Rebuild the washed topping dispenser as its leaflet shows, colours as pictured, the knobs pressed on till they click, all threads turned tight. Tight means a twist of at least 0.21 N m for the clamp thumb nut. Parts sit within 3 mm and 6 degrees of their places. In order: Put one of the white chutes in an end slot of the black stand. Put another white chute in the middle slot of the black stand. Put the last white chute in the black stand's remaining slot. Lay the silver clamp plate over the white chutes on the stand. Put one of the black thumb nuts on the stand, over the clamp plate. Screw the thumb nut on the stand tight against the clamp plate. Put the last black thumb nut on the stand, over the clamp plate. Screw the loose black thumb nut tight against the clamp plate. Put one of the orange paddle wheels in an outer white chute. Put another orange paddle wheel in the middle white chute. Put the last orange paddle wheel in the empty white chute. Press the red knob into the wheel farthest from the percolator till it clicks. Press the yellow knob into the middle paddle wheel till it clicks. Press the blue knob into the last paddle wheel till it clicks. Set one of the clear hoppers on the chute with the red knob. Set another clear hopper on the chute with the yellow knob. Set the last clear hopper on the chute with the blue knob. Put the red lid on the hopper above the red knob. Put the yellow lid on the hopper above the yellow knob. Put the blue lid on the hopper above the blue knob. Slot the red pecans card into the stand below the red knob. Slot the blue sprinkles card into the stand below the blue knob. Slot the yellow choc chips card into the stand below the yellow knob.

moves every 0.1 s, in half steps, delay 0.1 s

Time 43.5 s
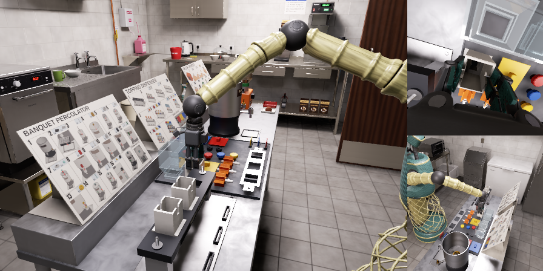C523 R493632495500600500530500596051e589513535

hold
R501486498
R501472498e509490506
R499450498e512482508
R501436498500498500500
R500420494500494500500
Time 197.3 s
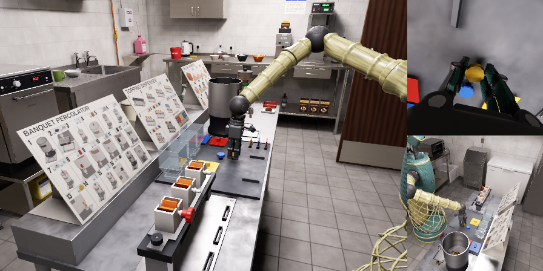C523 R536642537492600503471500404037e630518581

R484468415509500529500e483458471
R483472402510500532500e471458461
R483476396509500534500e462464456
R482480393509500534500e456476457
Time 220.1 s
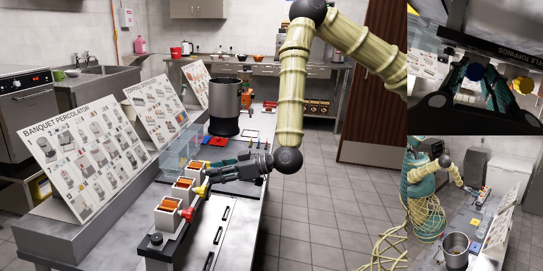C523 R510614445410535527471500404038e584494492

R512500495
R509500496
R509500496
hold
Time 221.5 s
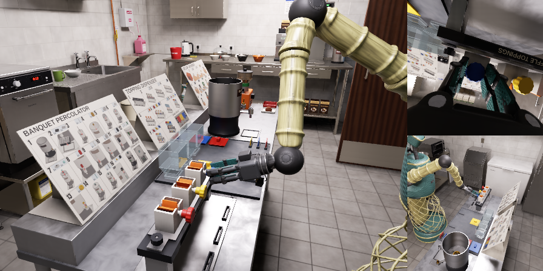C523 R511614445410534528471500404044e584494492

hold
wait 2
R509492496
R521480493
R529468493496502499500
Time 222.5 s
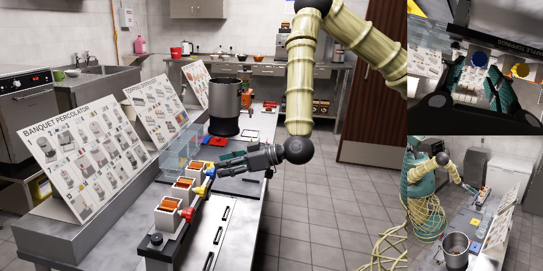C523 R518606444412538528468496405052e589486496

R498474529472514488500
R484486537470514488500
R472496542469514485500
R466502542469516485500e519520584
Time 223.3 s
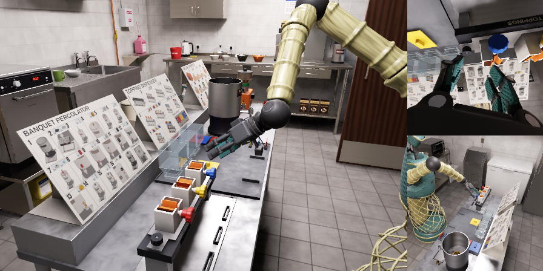C523 R510602460429566524443467425080e599489529

R463504546473522484500
R463506544476522483500
R463506544476524483500e503530536
R463504544475524485500e501534535
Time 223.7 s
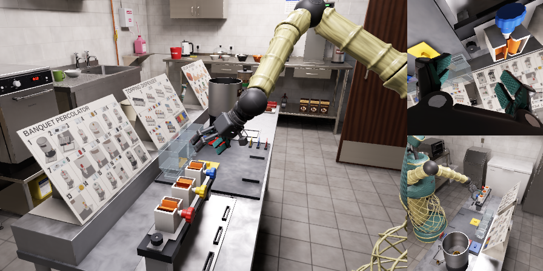C523 R501603470442579521427462443100e600495537

R463504546477524485500e499534533
R463504544478524483500e495534526
R463506544478526483500e494538523
R461506543479526484500e489540518
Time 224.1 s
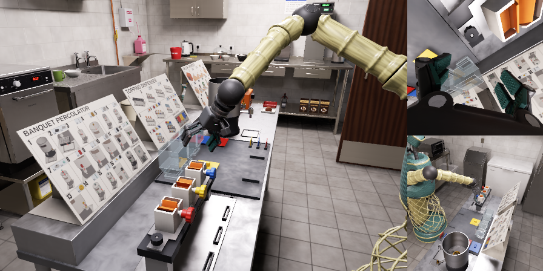C523 R493604480456588516414463465100e600502543

R463506546482526483500
R463504546484526481500
R463506544486528482500
R463504544486530482500
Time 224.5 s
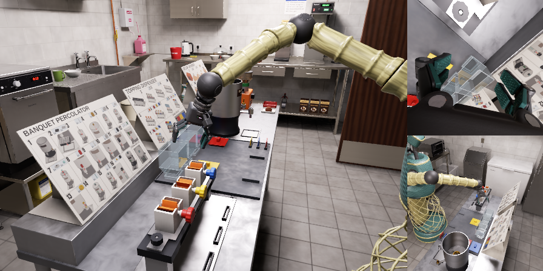C523 R485605490471595511405473487100e596510544

R463506544486530482500e474542491
R463506544488528482500e470546488
R464510542489528480500
R467512537490526483500
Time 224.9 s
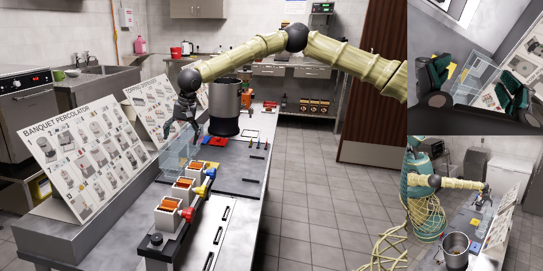C523 R477607499487599506401487511100e590519541

R472516534492522485500
R479518525492518490500
R485518519496514493500
R491516512499508496500
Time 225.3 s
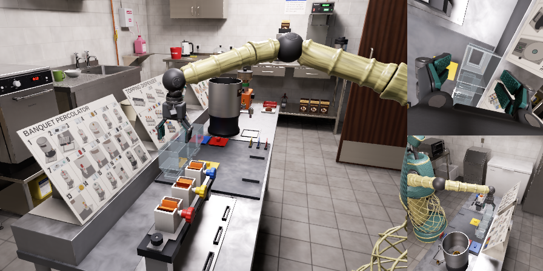C523 R472610505498600501403498526100e586526538

R495510505
R498504501
R500502500
hold
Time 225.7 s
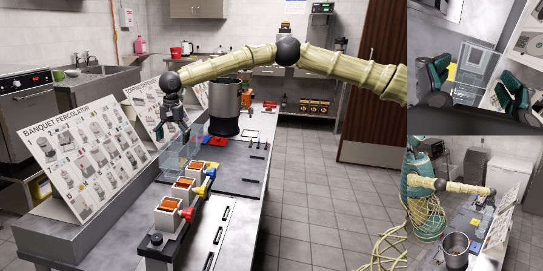C523 R470612507500600500404500529100e584528536

hold
R500516500
R498534499
R498542499
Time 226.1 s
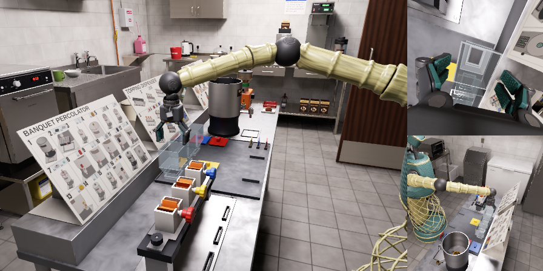C523 R470615507500600500404500529100e583530536

R498538499e497524503
R500526500
R502518499
hold
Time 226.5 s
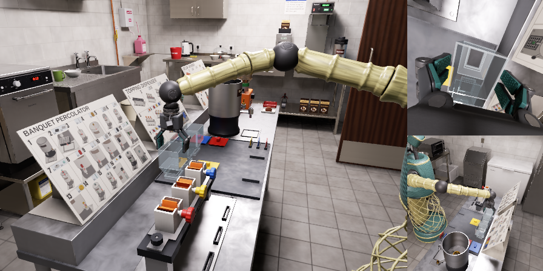C523 R470622507500600500404500529100e583534536

hold
R500498500
R500500500500500500476
R500500500
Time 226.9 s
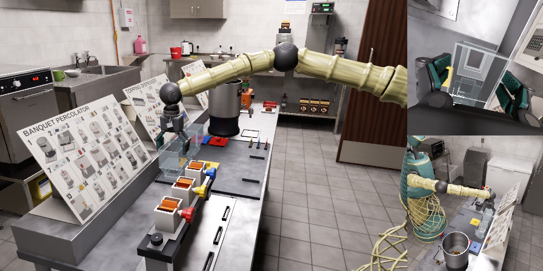C523 R470623507500600500404500529099e582534536

hold
hold
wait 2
R501486498
R501472498
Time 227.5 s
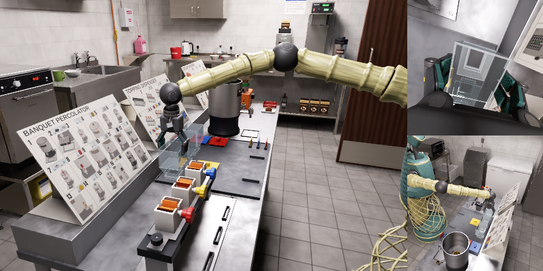C523 R470623507500600500404500529088e582534536

R502452492
R502438484
R501422473e505464491
R502416461e504462486
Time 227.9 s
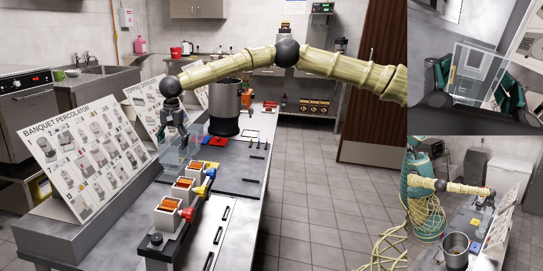C523 R470612505500600500404500529088e584527535

R505422445e502458478
R506428431e498460470
R506438417e494466463
R506448408e491470458
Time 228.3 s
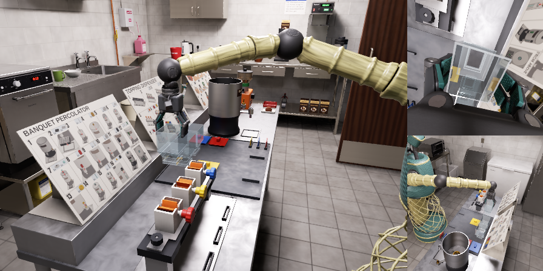C523 R471596492500600501404500529088e584518529

R507456405e489472456
R508458403e490474454
R509460401e488478451
R509460401
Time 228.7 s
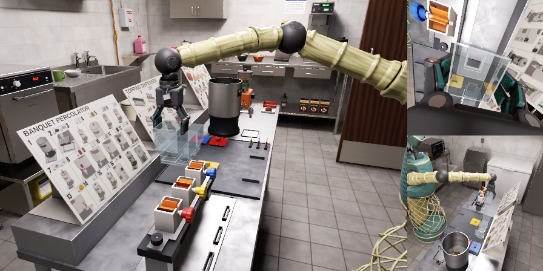C523 R473587472500600501404500529088e581513519

R509460401
R509460401
R507460400e489486441
R506460402e489490441
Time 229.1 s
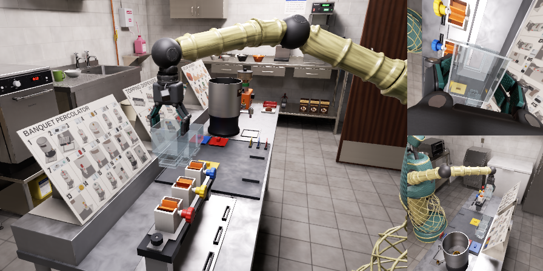C523 R474579453500600501404500529088e580509509

R508462403e490488437
R509460401e493486434
R509462401e496488431
R509464401e495492428
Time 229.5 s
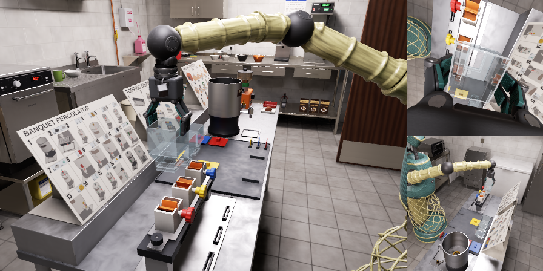C523 R476571432500600501404500529088e578506496

R508472403
R507482407
R507498415
R508514425
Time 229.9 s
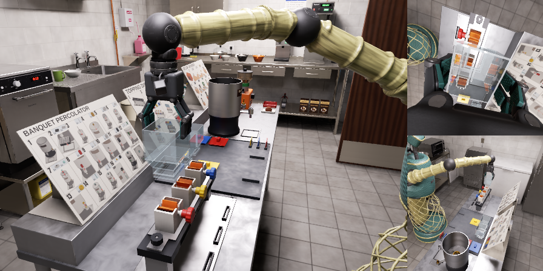C523 R478565409500600501404500529088e576506476

R505530443
R502536461e491524479
R502536478
R501532490498500499500
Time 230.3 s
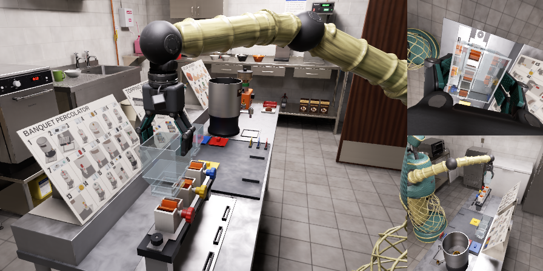C523 R479572398500600501404500529088e575510470

R501520496
R502510499
R502504501
hold
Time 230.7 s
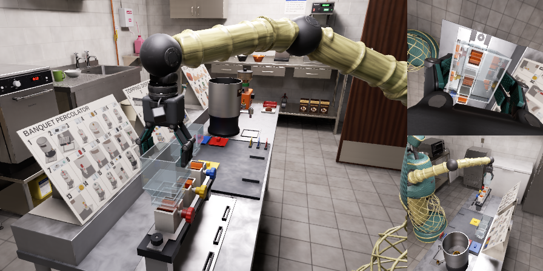C523 R479576397500600500404500529088e574511470

hold
hold
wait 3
R499508502
R499516502
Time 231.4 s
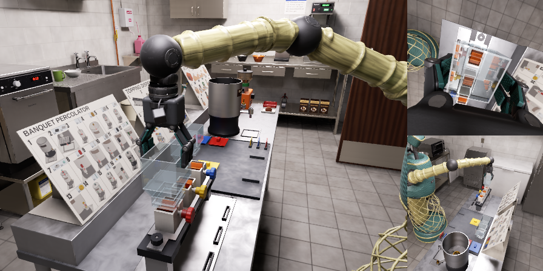C523 R479577397500600500404500529088e574511470

R499520502
R499520502
R500518500
R500514500
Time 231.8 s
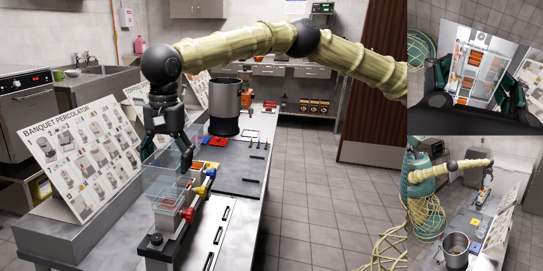C523 R479582397500600500404500529088e573513471

R500508500
hold
hold
R500502500500500500512
hold
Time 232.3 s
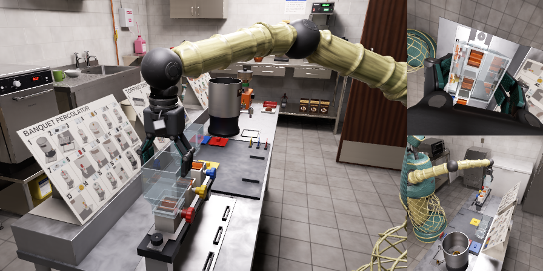C523 R479583397500600500404500529088e573513471

hold
hold
hold
hold
R500484500
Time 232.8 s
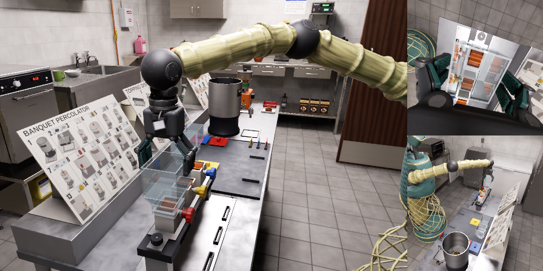C523 R479583397500600500404500529100e573514471

R500468500
R501450502e508486502
R502440509
R501438525
